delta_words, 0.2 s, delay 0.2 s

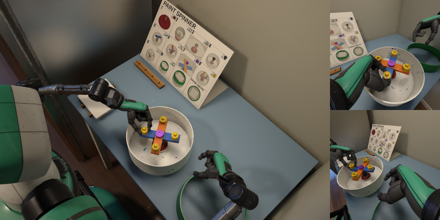R 120 923 365, -60 77 21, 32 -1 95, 27, tips 15 18 124, 15 75 125, 6 43 74, -10 40 66, -22 39 60. L -70 958 520, 25 81 -53, -91 1 -42, 9, tips 16 -29 124, 15 -63 125, 6 -45 63, -10 -43 56, -22 -41 51. Base. Camera 1096, 1 85 53, 100 -1 0

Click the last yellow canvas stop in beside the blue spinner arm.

R right 1 open 1t500499500i500500500m500500500r500500500l500500500 L right 1 down 14 tipaway 0 close 9t503467486i507535483m500500500r500500500l500500500 B500500500
